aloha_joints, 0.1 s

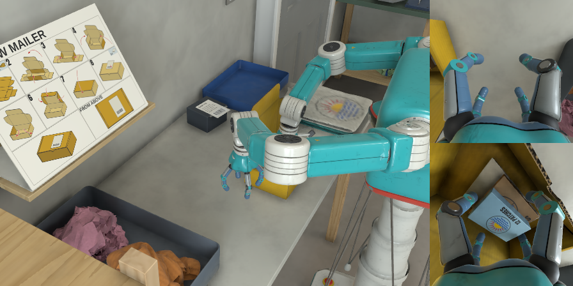R joints 79 15 -83 86 74 -78 3, 408 31 853, 7 2 -100, 9 100 3, 101, tips 0 -57 123, 58 0 123, 0 57 123, -57 0 123. L joints 84 68 -90 107 94 -72 5, 443 292 933, -2 1 -100, -64 77 2, 80, tips 0 47 123, 46 0 123, 0 -46 123, -46 0 123. Torso joints 463. Base. Camera 49 1289 1868, 35 -73 -59, -90 -44 1
[1.467, 1.185, -1.579, 1.869, 1.645, -1.263, 0.079, 0.63, 0.000, 0.047, 0.123, 0.046, 0.000, 0.123, 0.000, -0.046, 0.123, -0.046, 0.000, 0.123, 1.384, 0.256, -1.449, 1.495, 1.295, -1.360, 0.057, 0.80, 0.000, -0.057, 0.123, 0.058, 0.000, 0.123, 0.000, 0.057, 0.123, -0.057, 0.000, 0.123, 0.463, 0.000, 0.000, 0.000]

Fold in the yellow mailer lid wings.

[1.467, 1.186, -1.579, 1.869, 1.645, -1.262, 0.079, 0.64, 0.000, 0.047, 0.123, 0.047, 0.000, 0.123, 0.000, -0.047, 0.123, -0.047, 0.000, 0.124, 1.390, 0.258, -1.443, 1.498, 1.302, -1.367, 0.062, 0.80, 0.000, -0.057, 0.123, 0.058, 0.000, 0.124, 0.000, 0.057, 0.123, -0.057, 0.000, 0.123, 0.463, 0.000, 0.000, 0.000]
